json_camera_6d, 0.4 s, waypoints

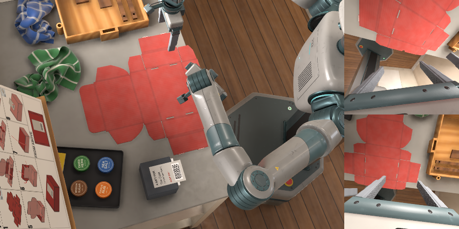R -20 -293 1653, -11 37 92, -29 -90 33, 112. L 129 -116 1603, 17 -9 98, -72 -70 6, 128. Base. Camera 1616, 11 -38 -92
{"right": {"position": [-0.020, -0.293, 1.653], "rotation": [-0.952, 0.228, -0.206, -0.287, -0.899, 0.332], "gripper": 0.112}, "left": {"position": [0.129, -0.116, 1.603], "rotation": [-0.677, 0.713, 0.182, -0.716, -0.695, 0.061], "gripper": 0.128}, "base": [0.000, 0.000, 0.000]}

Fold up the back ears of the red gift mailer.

{"right": {"position": [-0.020, -0.293, 1.653], "rotation": [-0.952, 0.228, -0.204, -0.287, -0.898, 0.332], "gripper": 0.112}, "left": {"position": [0.080, -0.058, 1.579], "rotation": [-0.921, 0.367, -0.129, -0.388, -0.891, 0.238], "gripper": 0.128}, "base": [0.000, 0.000, 0.000]}
